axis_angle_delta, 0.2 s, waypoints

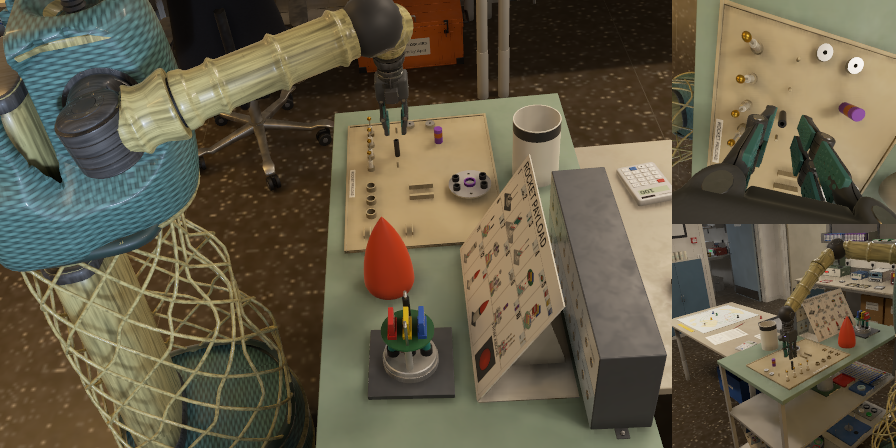R 660 246 103, -1 -1 -100, 98 -20 -1, 30. Base. Camera 419 -1478 1349, 2 74 -67, 98 -14 -13

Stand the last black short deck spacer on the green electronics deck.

position: 0.1 0.0 -0.3; rotation: 0.80 -0.58 -0.16 0.3
base: 0.0 0.0 0.0
